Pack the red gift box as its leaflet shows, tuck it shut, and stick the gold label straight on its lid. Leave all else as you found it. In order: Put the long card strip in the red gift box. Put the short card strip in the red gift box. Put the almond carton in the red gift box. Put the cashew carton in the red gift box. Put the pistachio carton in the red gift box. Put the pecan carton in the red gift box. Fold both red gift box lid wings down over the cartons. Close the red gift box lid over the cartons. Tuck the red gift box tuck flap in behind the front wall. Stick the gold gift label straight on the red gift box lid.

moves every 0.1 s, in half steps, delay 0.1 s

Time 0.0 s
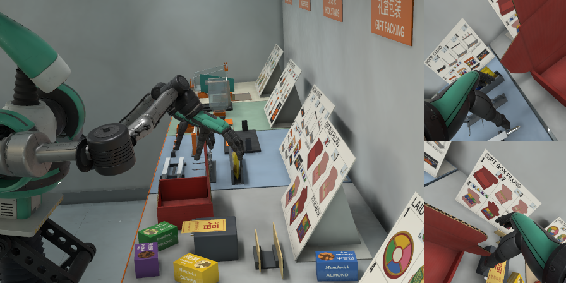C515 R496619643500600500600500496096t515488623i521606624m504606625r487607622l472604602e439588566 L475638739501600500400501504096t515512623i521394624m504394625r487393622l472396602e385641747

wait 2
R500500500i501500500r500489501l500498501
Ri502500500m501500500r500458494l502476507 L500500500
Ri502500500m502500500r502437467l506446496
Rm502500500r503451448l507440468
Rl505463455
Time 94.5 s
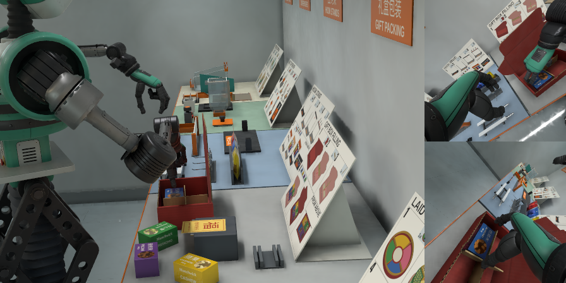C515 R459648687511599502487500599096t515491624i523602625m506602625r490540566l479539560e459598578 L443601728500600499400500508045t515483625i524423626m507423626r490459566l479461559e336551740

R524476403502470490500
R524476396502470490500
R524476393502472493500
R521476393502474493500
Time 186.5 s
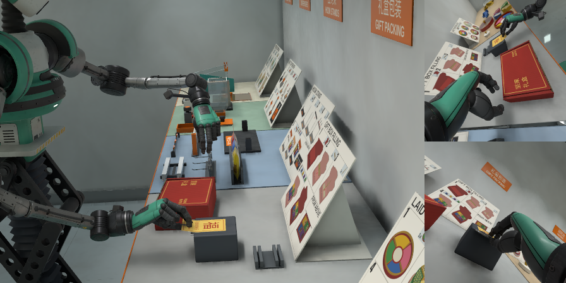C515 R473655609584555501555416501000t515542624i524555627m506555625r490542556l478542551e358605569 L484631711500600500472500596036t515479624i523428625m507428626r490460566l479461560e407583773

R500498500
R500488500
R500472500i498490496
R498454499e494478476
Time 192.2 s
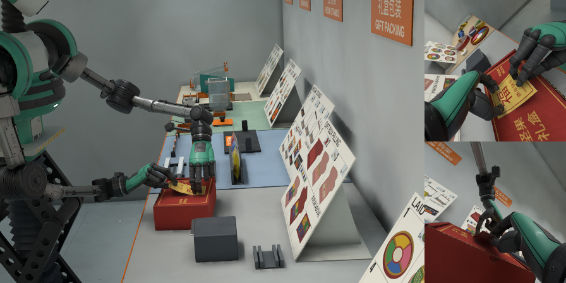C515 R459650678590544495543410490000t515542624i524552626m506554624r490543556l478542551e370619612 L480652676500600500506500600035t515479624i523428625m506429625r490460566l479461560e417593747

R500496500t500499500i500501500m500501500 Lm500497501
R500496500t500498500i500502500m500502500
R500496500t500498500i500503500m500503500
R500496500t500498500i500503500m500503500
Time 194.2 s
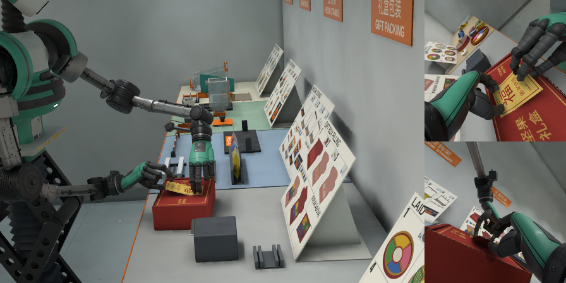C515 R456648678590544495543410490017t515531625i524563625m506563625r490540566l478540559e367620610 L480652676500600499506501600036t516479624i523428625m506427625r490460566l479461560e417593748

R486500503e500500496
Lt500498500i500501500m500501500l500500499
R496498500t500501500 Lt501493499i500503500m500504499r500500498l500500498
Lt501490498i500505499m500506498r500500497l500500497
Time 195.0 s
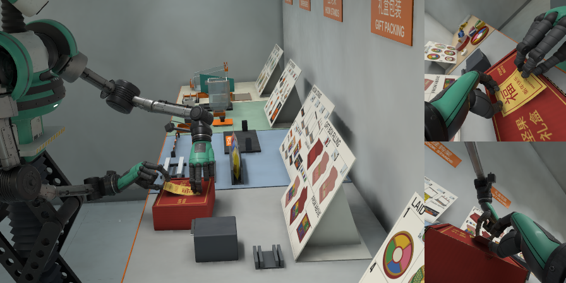C515 R453648678590544495543410490016t515532624i524563625m506563625r490540566l478540559e367620609 L480652676500600500506500600023t516470623i523431624m506432624r490460563l479461557e417593747

Lt499512501m500496501l500500503
Lt499509501i501496501m500496501r500500502
R500502500 Lt499506501m500496501
L499508502m500496501
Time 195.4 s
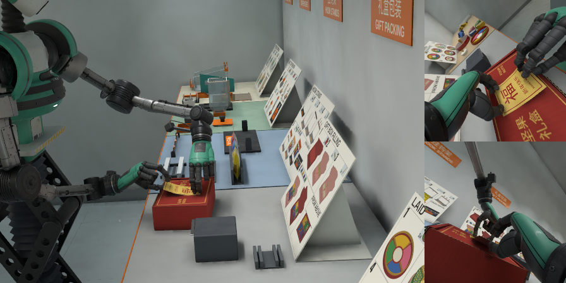C515 R453648678590544495543410490017t515531624i524563625m506563625r490540566l478540559e367620610 L480652676500600500506500600036t515480624i523428625m506429625r490460565l479461559e417593748

R496504500
R495504502 L499508502
R493502501 Lt499502501
R494500500
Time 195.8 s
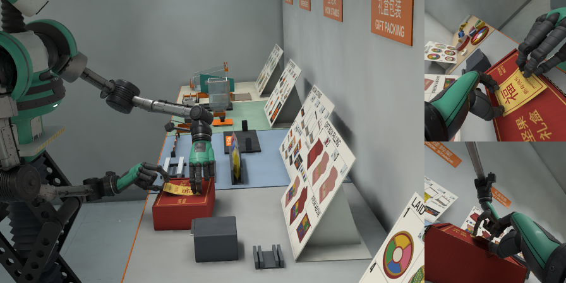C515 R452649678590544495543410490017t515531624i524563625m506563625r490540566l478540559e366620610 L480652676500600500506500600038t515481624i524427626m506428625r490460566l479461560e417593748

R494502500 Lt499501501i500498500
R493502501
R491500501 Lt499500500
R489498500 Li500502500
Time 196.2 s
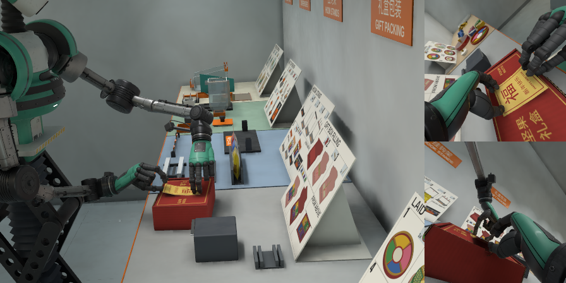C515 R451649678590544495543410490017t515531624i524563625m506563625r490540566l478540559e366620610 L480652676500600500506500600040t515481625i524426626m506427625r490460566l479461560e417593747

R489498500
R488498502
Lt499499500m500500501
Lt499499499
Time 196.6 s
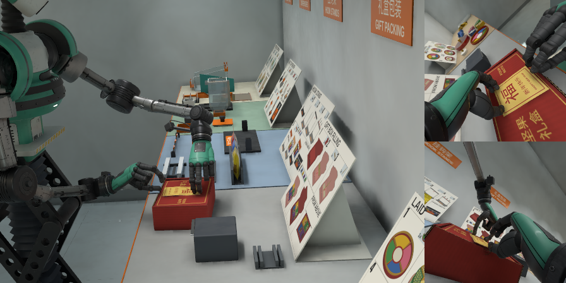C515 R448649678590544495543410490017t515531624i524563625m506563625r490540566l478540559e364620609 L480652676501600500506500600039t515481625i524427626m506427625r490460566l479461560e417593747

Lt500498499
hold
hold
R501498496 L499502502t500499500
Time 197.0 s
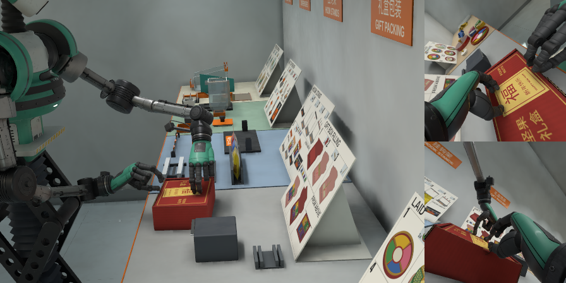C515 R448649679590544495543410490017t515531624i524563625m506563625r490540566l478540559e364620609 L480652676501600499506501600037t515479624i524428626m506427625r490460566l479461560e417593748

R501494492 L497494503m500500501
R502488486 L486484503
R500484478 L473476502
R501478470 L458484503m500500499e483498536
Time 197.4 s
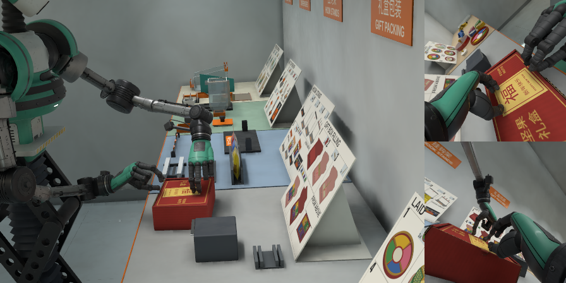C515 R448648677590544495543410490017t515531624i524563625m506563625r490540566l478540559e363620607 L479651677500600500506500600036t515479624i524428626m506427626r490460566l479461560e417593749

R503474460 L452500502
R510472454500500504500 L464516503m500500499
R515474448499500508500e496488445 L482522501
R521478442499500513500 L496520500
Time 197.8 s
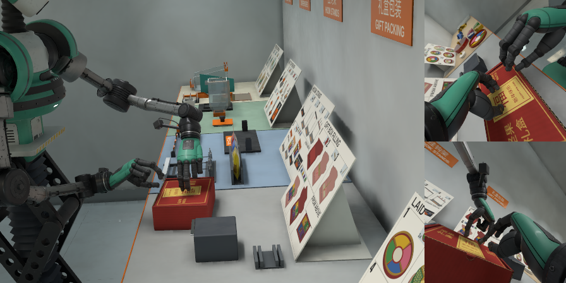C515 R449643670589545495544411490017t515531624i524563625m506563625r490540566l478540559e362619599 L470650677500600500506500600036t515479624i524428626m506427625r490460566l479461560e413594755

R528482436498498516500 L500516500
R529486434499498519500
R531488435498498521500 L500506500
R533488434498498521500 L500500500m500500501
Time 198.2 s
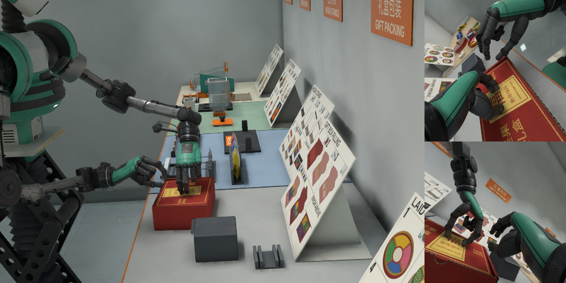C515 R454640657584554496554416491017t515531624i524563625m506563625r490540566l478540559e361615587 L470652677500600500506500600036t515479624i524428625m506428625r490460566l479461560e412594755

R535486434498498521500e507472445 L497490501i499499500
R533486434498498521500 L484480502
R531486435499498519500 L469476503
R528486436499498519500 L452486502
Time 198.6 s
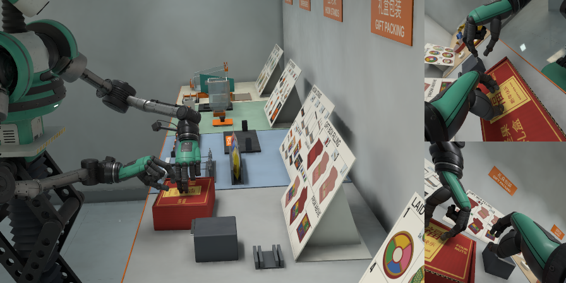C515 R461638644575566496566425493017t515531624i524563625m506563625r490540566l478540559e362610576 L469651677500600500506500600036t515479624i523428626m506428626r490460566l479461560e412594756

R529486438499498519500 L447500504i501500500
R526486446498500516500 L460516503
R522490457498500514500 L482526501
R515494469498500510500 L496524500
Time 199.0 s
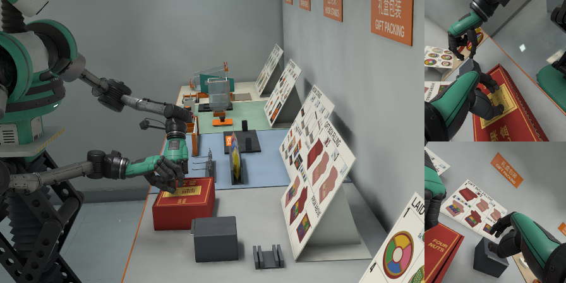C515 R466636632566575497575434495017t515531624i524563625m506563625r490540566l478540559e364603567 L459650678500600500506500600036t515479624i524427626m506428626r490460566l479461560e407595762

R509496482500500506500 L498516499
R504498491
hold
L499508502m500498500
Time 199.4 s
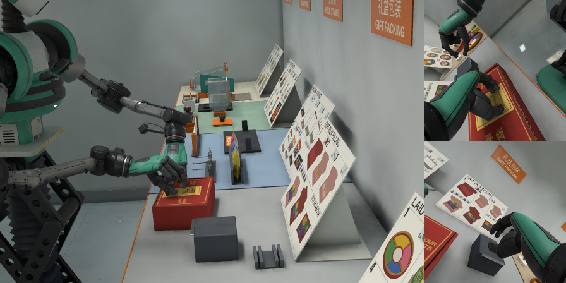C515 R468635627562579496578438495017t515531624i524563625m506563625r490540566l478540559e365600564 L459653677501600500506500600036t515479624i524428625m506429625r490460566l479461560e407595761

R502500501
Li499500500m500498501
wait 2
Rt500493500i500506500m500506500 L499500502t501507501i500494500m500492501
Rt500488500i500512500m500512500 L499488502t501509501i500491500m500489501
Rt500485500i500515500m500515500 L500468504t501510501i500493500m500489501
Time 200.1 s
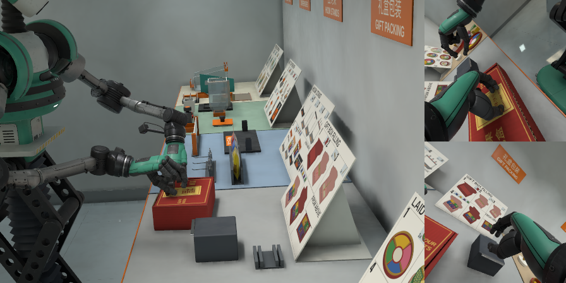C515 R468635627562579496578438495024t515528624i524566625m506566625r490540566l478540559e365600564 L459652678500600500506500600042t515482625i523424625m506425625r490460566l479461560e407595761

Rt500489500 L506448513500496500500t500503500i500498500m500497500
L515446538500492500500t499499499m500502499
L525452566500486500500
L532464586500482500500m500502500
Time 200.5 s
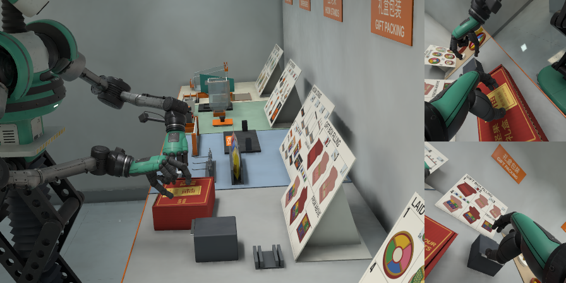C515 R468635627562579496578438495049t515515624i524579625m506579625r490540566l478540559e365600564 L461643683500600500502500600052t515486625i523420625m506419625r490460566l479461560e407592765

L534470593499482502500
L535474596499482502500
L536474594500480500500e481464542
L536474594502480501500
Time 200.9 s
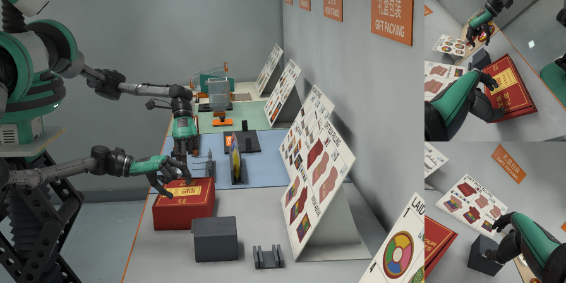C515 R468635627562579496578438495050t515514624i524579625m506579625r490540566l478540559e365600564 L468637702500600499489501599050t515486624i523420625m506420625r490460566l479461560e402587774

L536474594502480501500
L533476589500482500500
L528478580500484500500
L521484560500488500500
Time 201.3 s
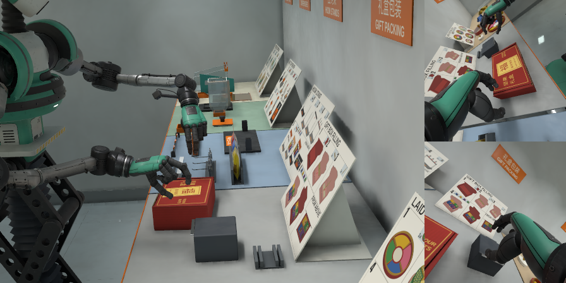C515 R468635627562579496578438495050t515514624i524579625m506579625r490540566l478540559e365600564 L474632720500600500476500597050t515486624i523420625m506420625r490460566l479461560e398580781

L513490538500492500500
L507496516
L503498503
hold
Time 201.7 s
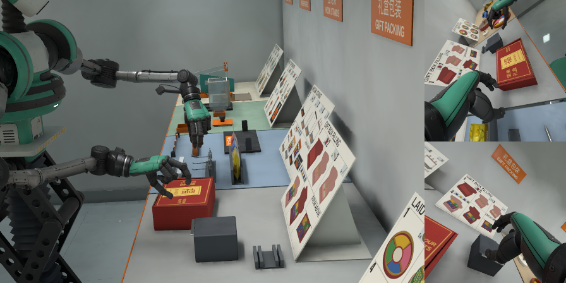C515 R468635627562579496578438495050t515514624i524579625m506579625r490540566l478540559e365600564 L477630727500600499471501596050t515486624i523420625m506420625r490460566l479461560e397578784

hold
hold
hold
hold
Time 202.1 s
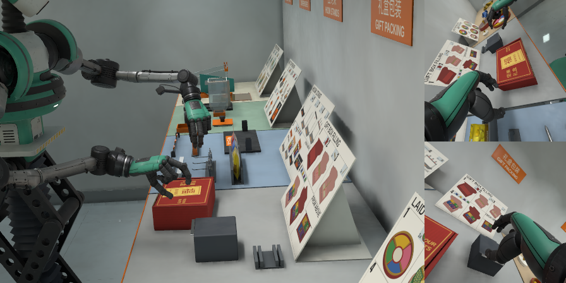C515 R468635627562579496578438495050t515514624i524579625m506579625r490540566l478540559e365600564 L477630727500600500471500596050t515486624i523420625m506420625r490460566l479461560e397578783

hold
hold
hold
hold
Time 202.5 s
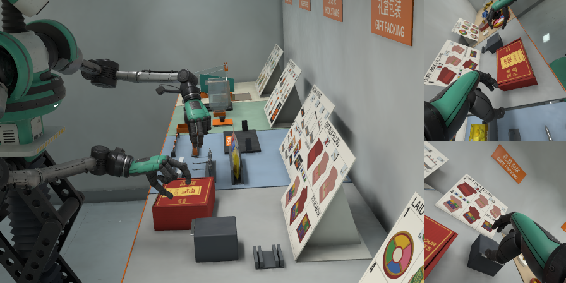C515 R468635627562579496578438495050t515514624i524579625m506579625r490540566l478540559e365600564 L477630727500600500471500596050t515486624i523420625m506420625r490460566l479461560e397578783

done
